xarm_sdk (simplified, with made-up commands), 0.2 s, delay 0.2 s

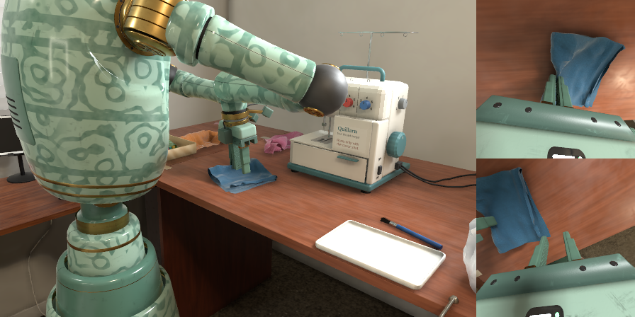R 330 -135 83, 14 -2 -99, -11 -99 1, 30. L 405 4 37, 1 -5 -100, -10 -99 5, 4. Base. Camera -243 -908 416, 56 77 -31, 81 -59 0
right.set_servo_cartesian([329.7, -134.6, 83.3, 179.5, -7.9, -6.1])
right.set_gripper_position(234)
left.set_servo_cartesian([405.1, 4.1, 37.1, 177.3, -0.6, -5.6])
left.set_gripper_position(30)
base.move(0.0, 0.0, 0.0)

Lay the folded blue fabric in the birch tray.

right.set_servo_cartesian([329.6, -134.7, 83.3, 179.5, -7.8, -6.1])
left.set_servo_cartesian([382.5, 40.2, 59.6, 173.9, -1.0, -3.1])
left.set_gripper_position(36)
